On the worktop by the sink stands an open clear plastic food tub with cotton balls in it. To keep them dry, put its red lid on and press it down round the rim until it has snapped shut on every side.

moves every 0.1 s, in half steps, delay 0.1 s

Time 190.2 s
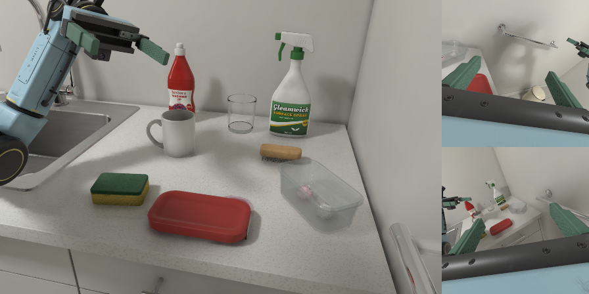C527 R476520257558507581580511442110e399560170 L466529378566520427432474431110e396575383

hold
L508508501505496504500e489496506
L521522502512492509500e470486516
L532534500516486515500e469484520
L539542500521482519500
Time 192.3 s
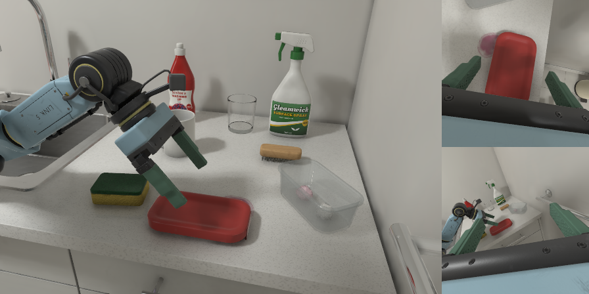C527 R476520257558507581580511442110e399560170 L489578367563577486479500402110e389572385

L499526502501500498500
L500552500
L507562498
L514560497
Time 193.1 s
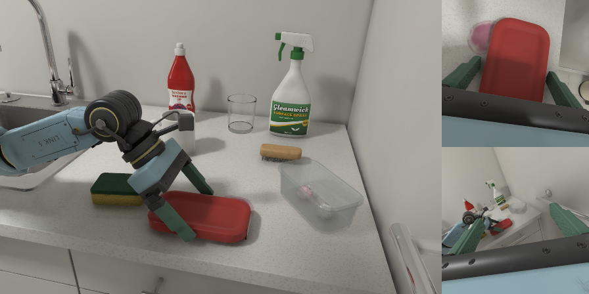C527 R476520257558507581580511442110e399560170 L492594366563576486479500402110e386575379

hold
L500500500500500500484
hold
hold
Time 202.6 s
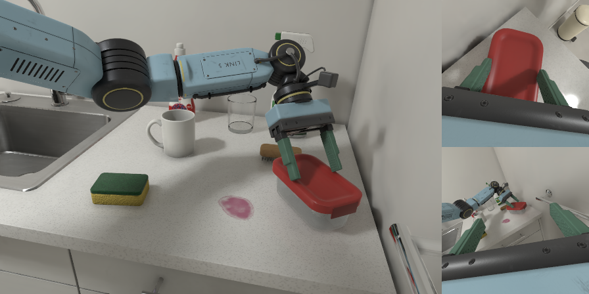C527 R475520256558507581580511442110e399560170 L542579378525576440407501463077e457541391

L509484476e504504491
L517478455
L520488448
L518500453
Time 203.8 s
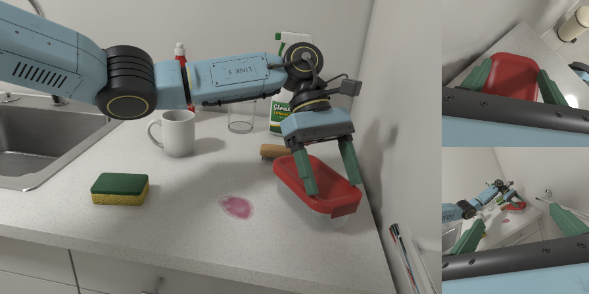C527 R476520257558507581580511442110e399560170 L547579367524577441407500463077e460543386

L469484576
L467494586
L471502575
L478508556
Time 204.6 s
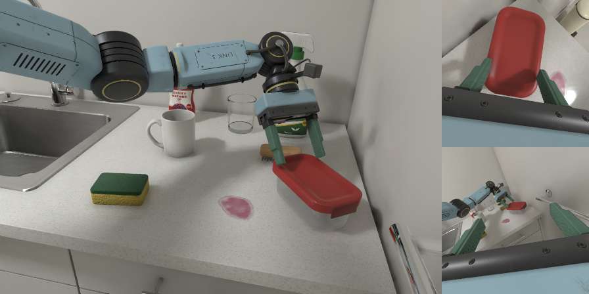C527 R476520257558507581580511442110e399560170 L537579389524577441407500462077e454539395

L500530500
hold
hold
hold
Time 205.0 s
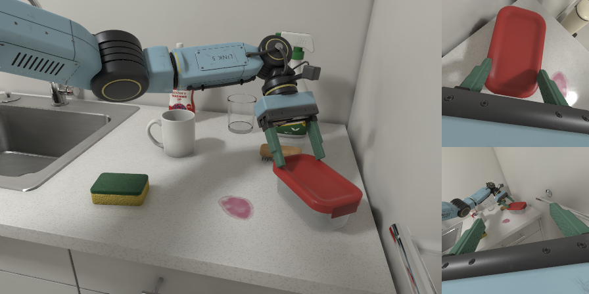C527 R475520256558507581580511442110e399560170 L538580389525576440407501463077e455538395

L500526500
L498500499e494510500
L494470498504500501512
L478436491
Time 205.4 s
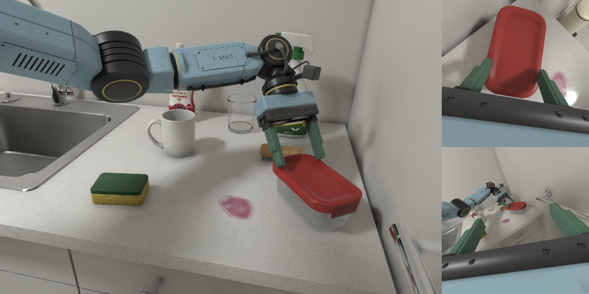C527 R476520256558507581580511442110e399560170 L537579389524577441407500463077e454539395

L456414485502500501518
L444424478
L442440478500500500508
L450454481
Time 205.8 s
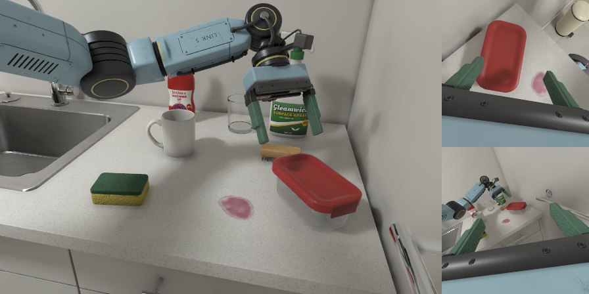C527 R475520257558507581580511442110e399560170 L530565386524578442407501462102e445539402

L461464485e473504515
L479480492e490504505
hold
L500500500
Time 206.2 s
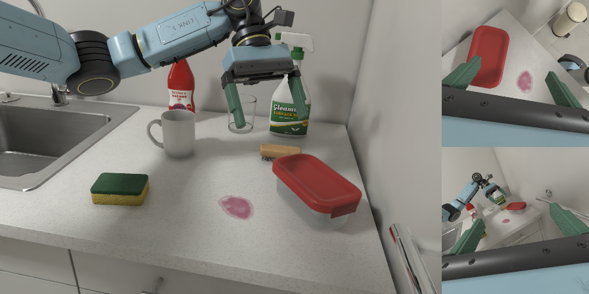C527 R476520257558507581580511442110e399560170 L521557382525578442408501462110e438540406

hold
hold
hold
hold
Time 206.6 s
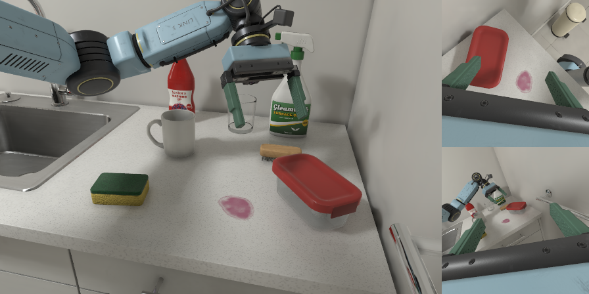C527 R476520257558507581580511442110e399560170 L521557382524577442407501462110e438540407

hold
hold
hold
hold
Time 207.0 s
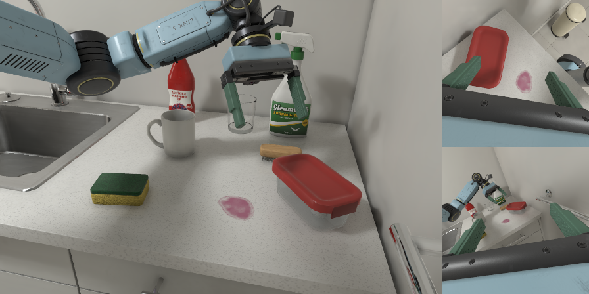C527 R476520257558507581580511442110e399560170 L521557382524577442407501462110e438540406

hold
hold
hold
hold
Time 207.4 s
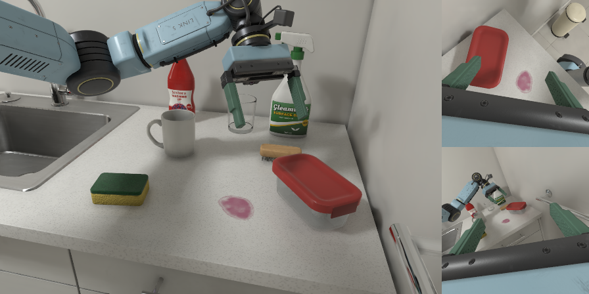C527 R476520257558507581580511442110e399560170 L521557382524577442407501462110e438540406

done
